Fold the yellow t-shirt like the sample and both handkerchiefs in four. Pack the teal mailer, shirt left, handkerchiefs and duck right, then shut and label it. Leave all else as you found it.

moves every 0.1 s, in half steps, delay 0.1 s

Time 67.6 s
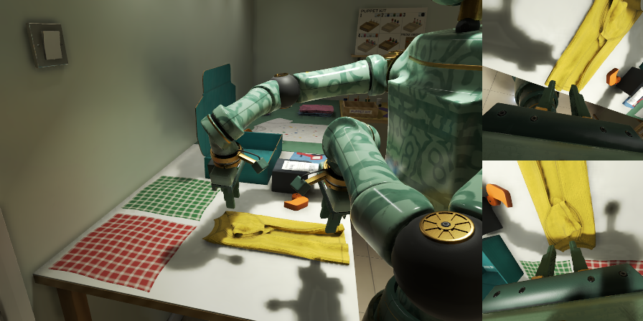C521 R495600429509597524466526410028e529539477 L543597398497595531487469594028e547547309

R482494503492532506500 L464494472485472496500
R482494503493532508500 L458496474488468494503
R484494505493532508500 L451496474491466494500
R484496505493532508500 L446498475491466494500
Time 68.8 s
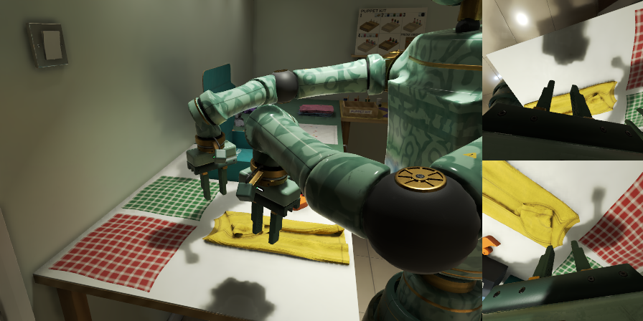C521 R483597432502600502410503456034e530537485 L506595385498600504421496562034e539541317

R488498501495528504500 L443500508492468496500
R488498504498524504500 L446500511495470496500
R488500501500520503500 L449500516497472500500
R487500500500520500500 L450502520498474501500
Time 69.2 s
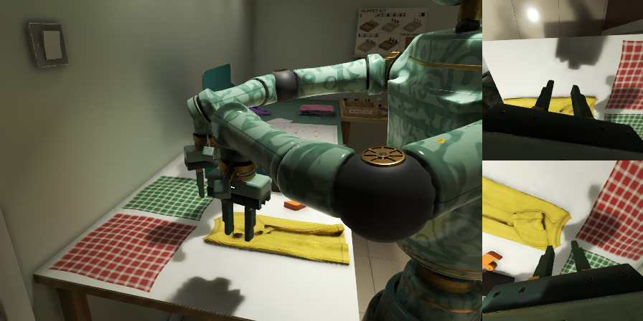C521 R480597433500600500404500472034e530537486 L496595386501600500410501545034e535539327

R488500497500520500500 L451504524500474503500
R489500496500520500500 L450506527501474502500
R489500496500520500500 L453508530501476502500
R489500496501520502500 L454508535500476503500
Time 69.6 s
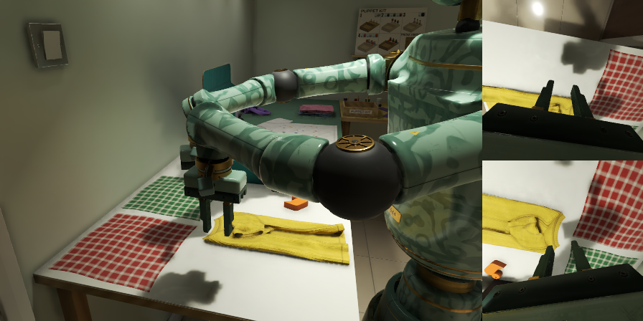C521 R478598432501600500401500486034e529537482 L485596392501600500404501527034e532540338

R491502494501518502500 L458508537500476503500
R492502496498516501500 L462506536500480503500
R494502495498514501500 L468506531501484502500
R495500496500512500500 L475506526500486500500
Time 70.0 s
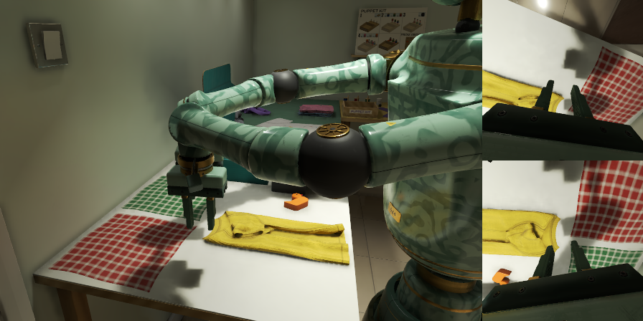C521 R475598431500600500400500499034e529537480 L477598399500600500401500511034e531540351

R498500497500508500500 L484504519498490501500
L491502512500494503500
L496500505
R502498499
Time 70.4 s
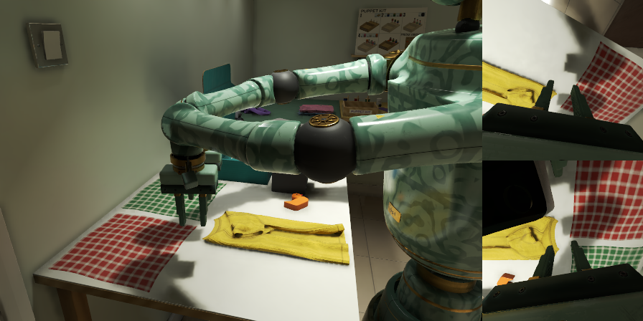C521 R475598431500600500400500504034e529537479 L474599402500600500400500504034e531540357

hold
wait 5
R503498500
hold
hold
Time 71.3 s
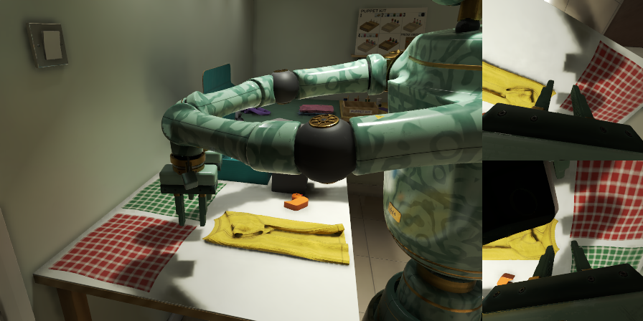C521 R475598430500600500400500504034e529537479 L474599402500600500400500504034e531540357

R500498500
B498502495
B493508481
B487516463
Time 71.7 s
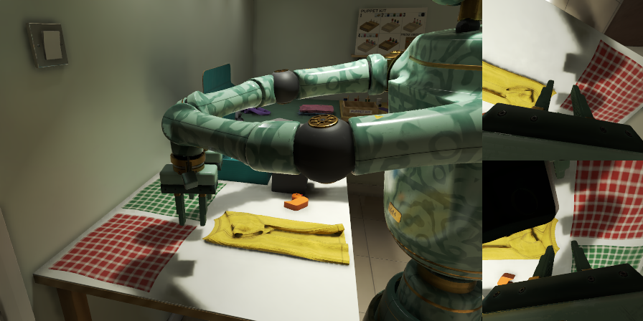C521 R476599433500600499400500506034e532537480 L474599405500600500400500506034e531540358

B483522450
B481524445
B482522448
B486517461
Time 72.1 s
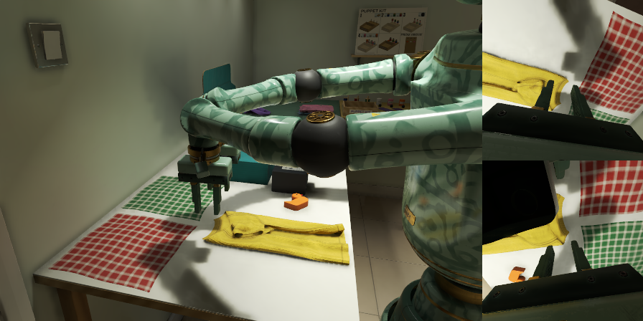C521 R490598447500600500403500523034e550537484 L483599419500600500403500523034e531540364

B492509479
hold
hold
hold
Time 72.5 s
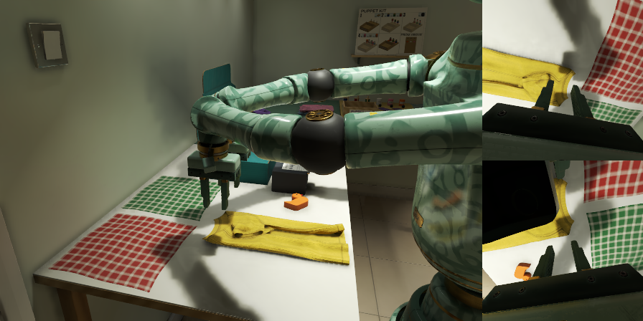C521 R492598448500600499403500525034e554537484 L484599421500600500403500525034e531540365

hold
R503510498 L503510498
R503526498 L502526499
R503546498 L504544499
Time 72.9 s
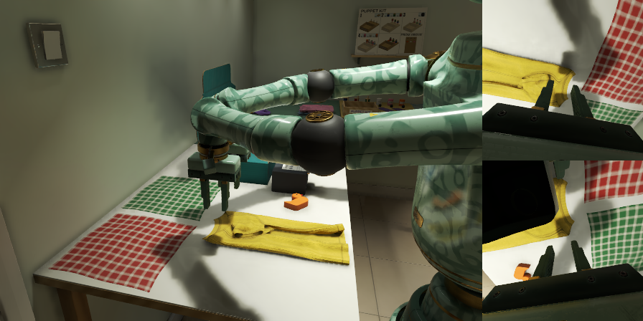C521 R492601448500600500403500525034e555538484 L485601421500600500403500525034e531541365

R505558496 L506556498
R506566495 L508566497
R506566495501500502500 L506564498
R505552496 L503550498
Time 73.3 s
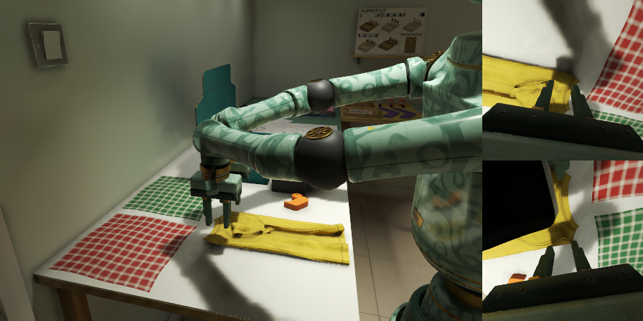C521 R493614447500600500403500525034e555546481 L486615420500600500403500525034e533548366

R503534498 L503532498
L503516498
R502504499
L500498500
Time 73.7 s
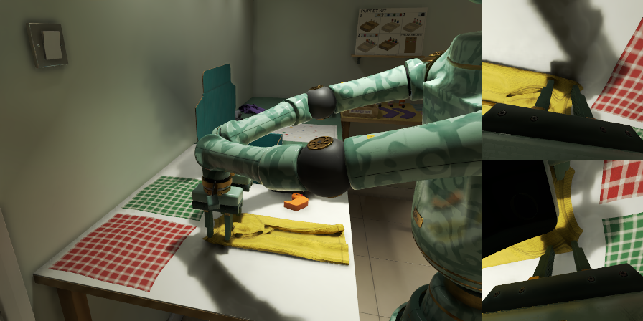C521 R493619447500600500403500525034e556548480 L486619420500600500403500525034e534551367

hold
R502500499 L501500502
R502506499 L500506500
R502510499 L500514500
R500510500 L500518503
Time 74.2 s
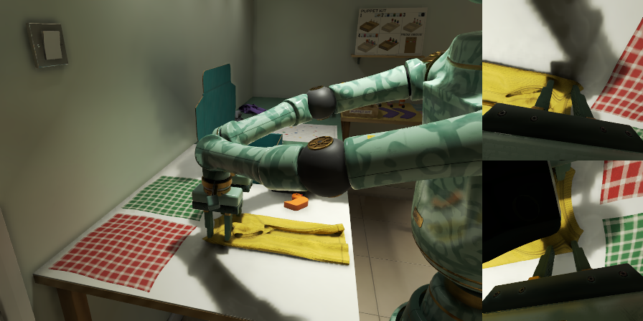C521 R493620447500600500403500525034e556549479 L486620420500600500403500525034e535551368

R500506500 L501518504500500500497
R501502502 L501514502
R501502502
R498504501
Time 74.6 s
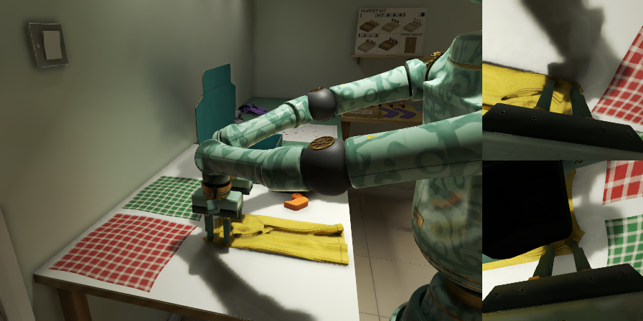C521 R493621447500600500403500525034e556550479 L486622420500600500403500525032e536552370

L502508499
R500502500
R500504500 L502508499500500500503
hold
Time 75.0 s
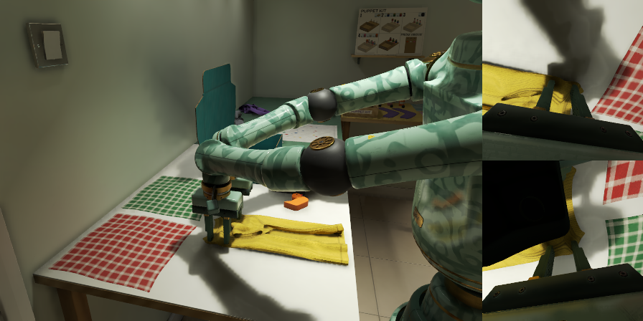C521 R493622447500600500403500525034e556550479 L486622420500600500403500525033e536552370

R500504500500500500495 L502506499500500500495
L504506499
R503504500500500500497 L506508498500500500496
R504504499 L506508498
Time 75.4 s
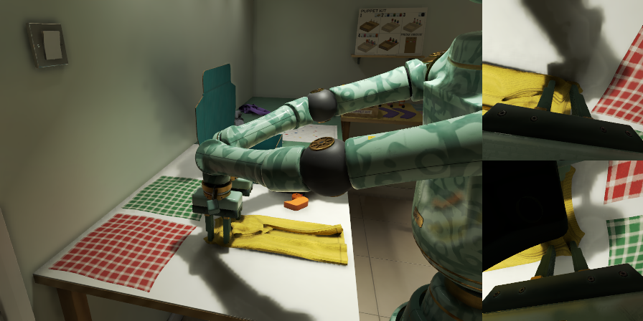C521 R493622447500600500403500525026e556550479 L486622420499600500403499525026e536552369

R504506499500500500496 L506508498499500498496
R506506498 L508508497
R504506499500500500496 L506508498500500500496
R506506498 L508508497
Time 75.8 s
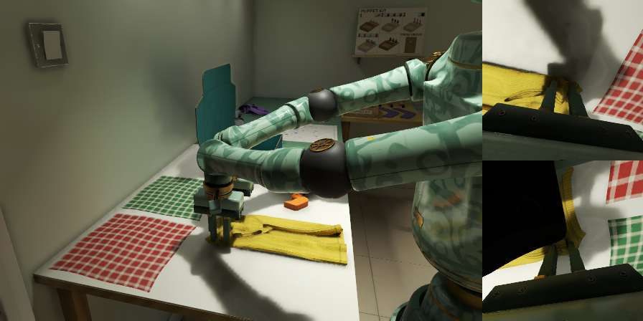C521 R494623446500600500403500525018e556550480 L487622420499600500403499525019e535552368

R506506498500500500496 L508508497500500497495
R507506500
R506506501500500500496 L506508498499500498496
R507506500 L508508497
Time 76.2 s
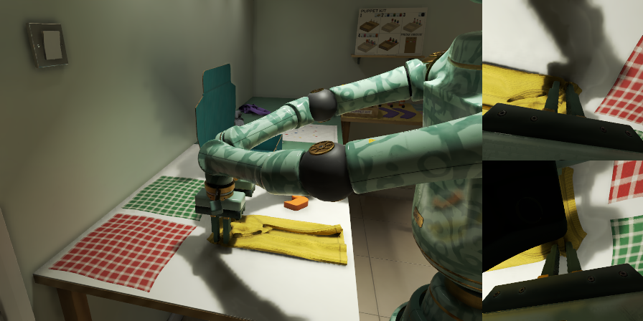C521 R495623446500600500403500525011e557550481 L488622420500600500403500525011e535553367

R506508498500500500497 L508508497500500500497
L508508497
R506506501500500500497 L505508496500500500497
R507506500 L505508496
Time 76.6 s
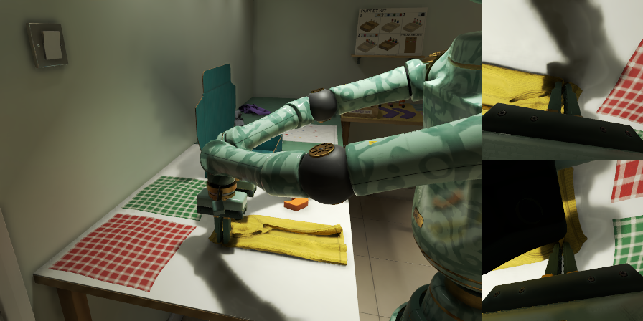C521 R496623446499600500403499525003e557550482 L489622420499600500403499525004e535553365

L505508496499500498500
L505508496
R503508500 L505508496
hold
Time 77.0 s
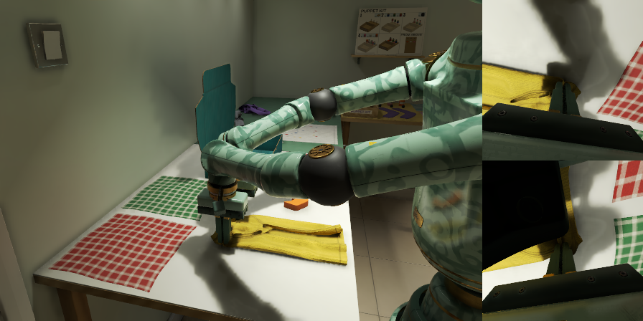C521 R496622446499600500403499525003e557550482 L489622420499600500403499525004e534553365

hold
R503506500
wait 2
R503502500 L503502498
R504496499 L503494498500500500500
R504486499 L503486498
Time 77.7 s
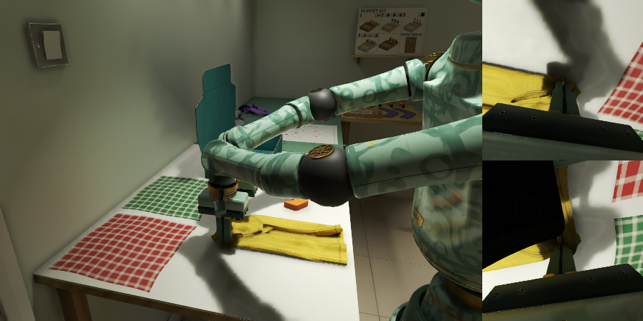C521 R497622446499600500403499525003e557550483 L489622419500600500403500525003e534553364

R504476499501500502500 L503476498501502502500
R507466500501500504500 L508466497501502504500
R510460497499500506500 L512460496502504506500
R518456494499500506500 L516456495504504505500
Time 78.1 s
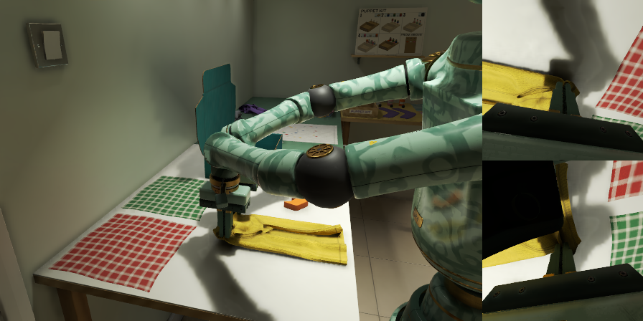C521 R498616446496600500403496525003e558547488 L491616419496600501404496527003e532551358

R524454495499500506500 L522452493502504503500
R528456494499500506500 L530452493501504504500
R532456493 L536454491502504506500
R538458491501500504500 L539458488504504505500
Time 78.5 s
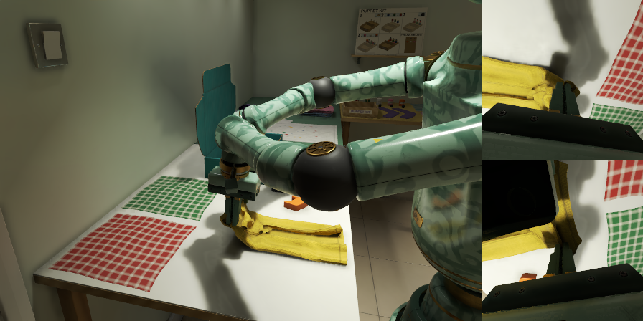C521 R503606444492600500403492525003e559542495 L496606418492600503405491530003e530547349

R542462489499500506500 L543462488502504503500
R546466488499500506500 L546464488501504504500
R546470491501500504500 L546470488501504504500
R531482494 L531482492
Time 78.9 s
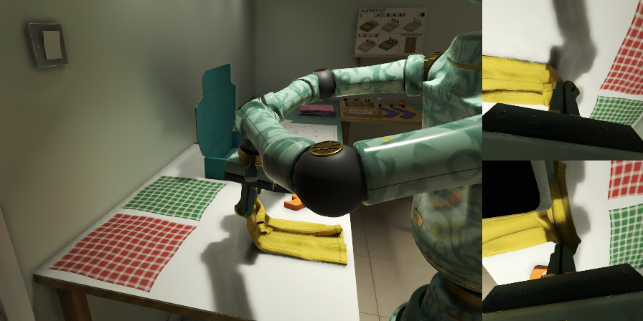C521 R513598442486599500404487524003e561537501 L506598415488599506406487532003e529544342

R512494496500500500500
L502500499500500500500
hold
hold
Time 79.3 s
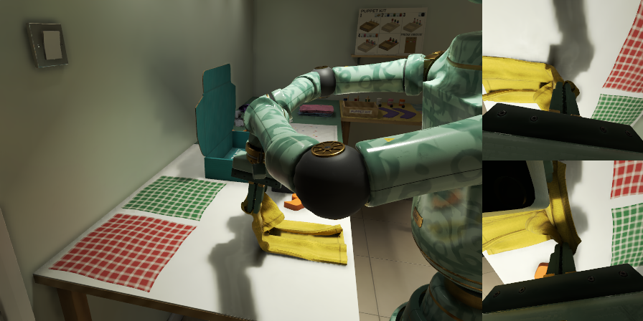C521 R513598442487599500404487525003e562537501 L507598415488599506406487532003e529544341

hold
hold
hold
hold
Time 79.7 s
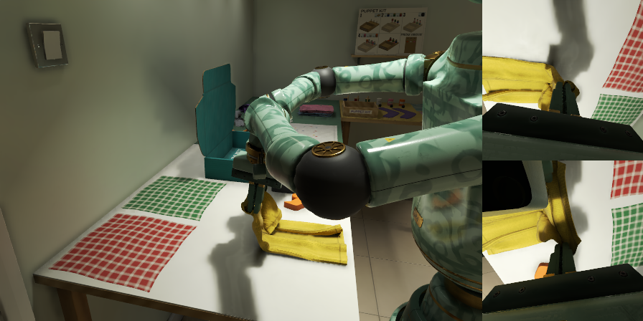C521 R513598442487599500404487524003e562537501 L507598415488599506406487532003e529544341

hold
hold
hold
hold
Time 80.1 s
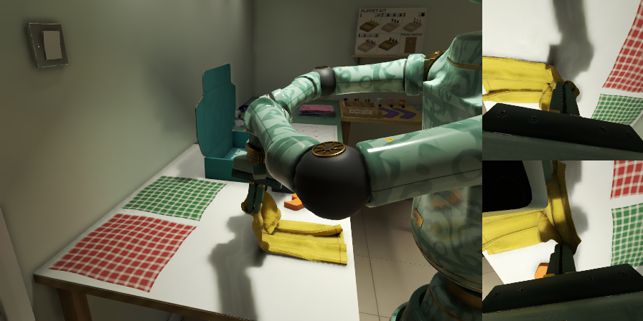C521 R513598442487599500404487524003e562537501 L507598415488599506406487532003e529544341

hold
R522490496500500503500 L522490496502502503500
R543480490499500506500 L544480492505504506500
R555480486499500508500 L558480487503506508500
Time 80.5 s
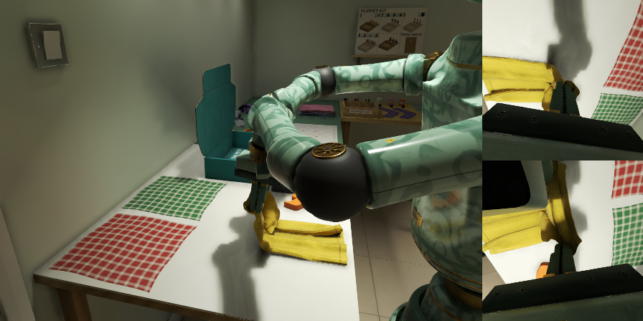C521 R517596441484599499404485525003e563536504 L511596414486599508407484533003e529544338

R556486485500498507500 L558486484502506506500
R556494488501500504500 L558494484502504503500
R556498488501500504500 L558498484502504503500
R556504485499500506500 L558504484502504506500
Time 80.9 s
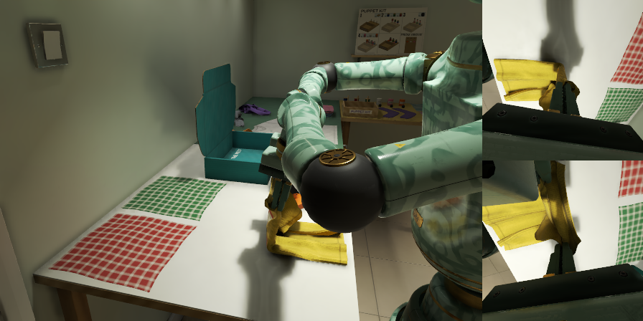C521 R529594438479598499405480524003e564534506 L523594411482598511409480536003e530544333

R555508486499500506500 L556508485502504506500
R553514487499500506500 L555514486501504504500e503506490
R550518487499498506500 L550518487501504504500e501498492
R547524490501498504500 L549524488504504505500e502504493
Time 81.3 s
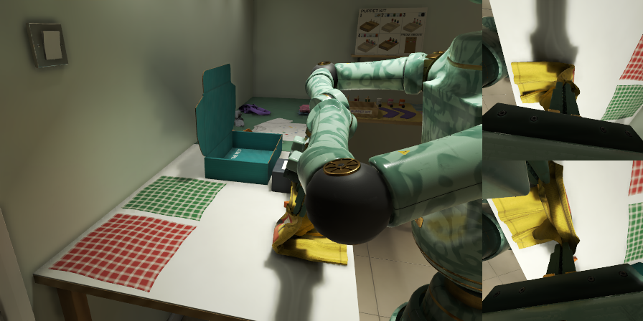C521 R540597435475597498406476524003e565535507 L534597408478597512411475539003e531545330

R544528489499500506500 L546528488504504505500
R540532490500500507500 L542534489502504506500
R536536491500500507500 L536536491502504506500
R530538493500500507500 L531538494502504506500e500502503
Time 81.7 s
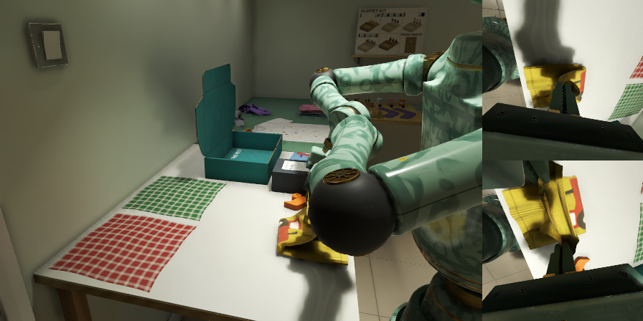C521 R549605432470595499407471524003e564540505 L544605406474595516414470541003e532549329

R525542494499498506500 L527542492504504505500e493476510
R519542496499498506500 L521540494504504505500e486460518
R513540498499500506500 L515538496502504503500e485456526
R509532498501500504500 L509532498e487458532
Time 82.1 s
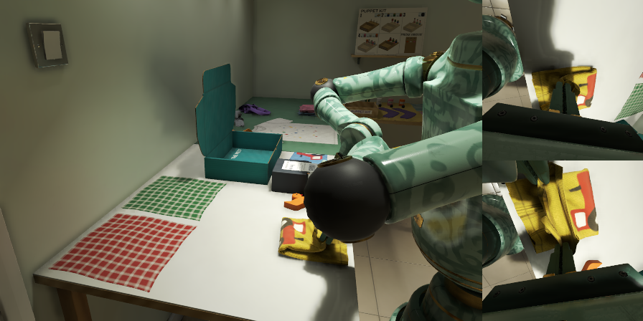C521 R553614431466594498408468524003e566548504 L547614405471594518416466542003e530543333

R504526499501500504500 L503526498500502503500e490464530
R503518500 L502518496e493476520
R502510499 L502510499e496488511
Le498494504
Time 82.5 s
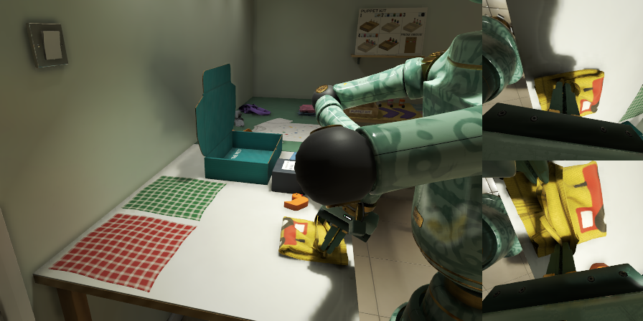C521 R553617431465594499409466524003e567551503 L548617405470594519417465543003e528538338

R500500500
hold
hold
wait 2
R502500499500500500515 L500500500500500500515
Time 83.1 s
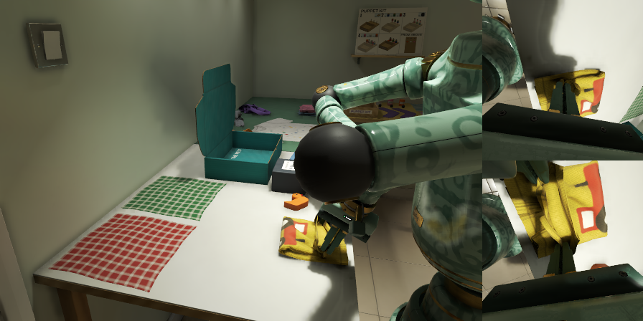C521 R553617431465594499409466523003e567551503 L547617405470594518417465543003e528537338

R502502499 L502502499
R504500499 L503500498500502500500
R507494500499500498504 L506496498500504497504e502508489
R512486499495500494500 L510486497499508496500e503510478
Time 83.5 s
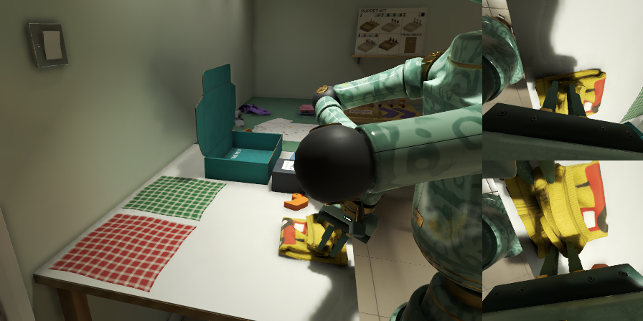C521 R554617431465594498409467524022e567551503 L548617404471594519417466544022e528538337

R514476499494500492500 L514476492500510493500e504506469
R516460505496500491500 L512460486498512491500e504486465
R514450512494500489500 L507450482497512490500e502468466
R508442517494498489500 L498442481497512492500
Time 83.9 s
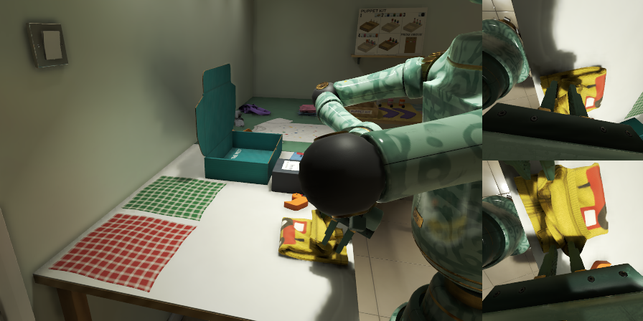C521 R557611432471595495407473524022e567546507 L550611402477595520419470550022e529535330

R504444519494498489500 L494444482497510492500
R502462513 L496464488498506494500
L499486496
L500498500
